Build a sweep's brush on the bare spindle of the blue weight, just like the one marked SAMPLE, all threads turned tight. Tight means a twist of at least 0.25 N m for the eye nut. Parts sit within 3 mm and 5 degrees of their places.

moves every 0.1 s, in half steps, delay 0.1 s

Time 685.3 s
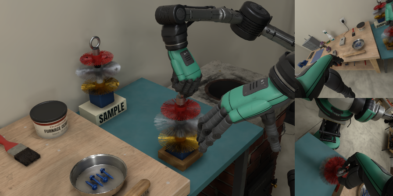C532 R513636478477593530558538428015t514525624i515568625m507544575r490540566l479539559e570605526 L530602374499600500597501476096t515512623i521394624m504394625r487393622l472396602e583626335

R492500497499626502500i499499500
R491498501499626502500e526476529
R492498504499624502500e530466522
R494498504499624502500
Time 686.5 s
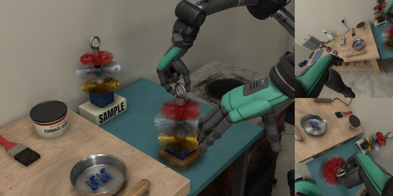C532 R512637478534593483416537540016t515525625i515568625m507544575r490540566l479539559e582592531 L530602374499600500597501476096t515512623i521394624m504394625r487393622l472396602e583626335

R500498500500528500500
hold
Ri500500501
Rt502503499
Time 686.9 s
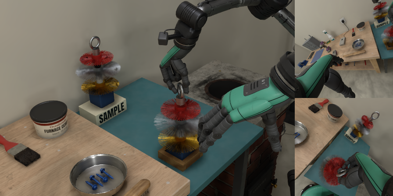C532 R512636479527593474433537564015t515525625i515567625m507544575r490540566l479539559e582591529 L530602374499600500597501476096t515512623i521394624m504394625r487393622l472396602e583626335

R501498498500486500500
R499494497501462498500
R499492497501444498500e497508514
R499490497500438500500e498508516
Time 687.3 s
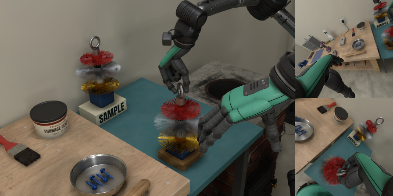C532 R512636478531593480423537552013t516527624i515567626m507544575r490540566l479539559e581592530 L530602374499600500597501476096t515512623i521394624m504394625r487393622l472396602e583626335

R501486496498424499500t500501500e496512518
R502480494499400497500t499498500e488522515
R501474492501382498500e481528510
R501472492500376500500e478528502
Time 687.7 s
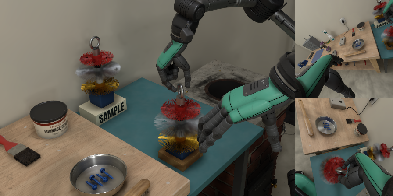C532 R512632478538592501408538497013t516527624i515567626m507544575r490540566l479539559e580594533 L530603374499600500597501476096t515512623i521394624m504394625r487393622l472396602e583626335

R503476492500376500500e476528495
R507486494500374500500e474528488
R507492494500374500500e473528481
R508496496501374498500e472528473
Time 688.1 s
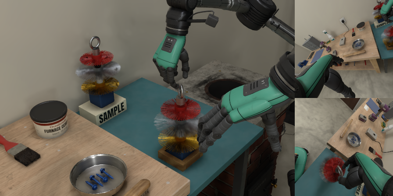C532 R512628478526593527436538433014t516526624i515567626m507544575r490540566l479539559e575600532 L530602374499600500597501476096t515512623i521394624m504394625r487393622l472396602e583626334

R507498498501374498500
R509500499501374498500e479520465
R508500501500376500500i500500499e482512463
R509500503500376500500e486510467
